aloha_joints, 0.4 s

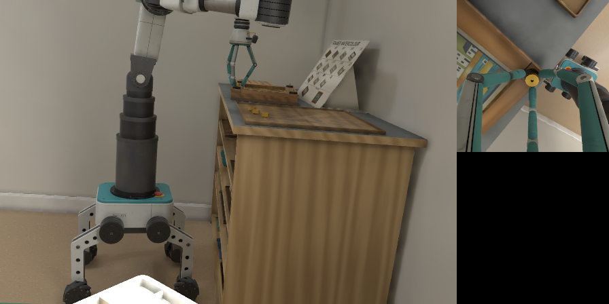R joints 90 40 -83 125 -92 95 90, 368 -71 866, 0 0 -100, -100 8 0, 30, tips 0 -22 199, 17 9 199, -20 11 199. Torso joints 269. Base. Camera -67 -1785 1016, 23 94 -23, 97 -22 8
[1.575, 0.693, -1.449, 2.184, -1.608, 1.664, 1.563, 0.17, 0.000, -0.022, 0.199, 0.017, 0.009, 0.199, -0.020, 0.011, 0.199, 0.269, 0.000, 0.000, 0.000]

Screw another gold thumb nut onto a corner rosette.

[1.582, 0.695, -1.443, 2.186, -1.597, 1.670, 1.564, 0.23, 0.000, -0.026, 0.200, 0.022, 0.014, 0.200, -0.022, 0.013, 0.199, 0.269, 0.000, 0.000, 0.000]
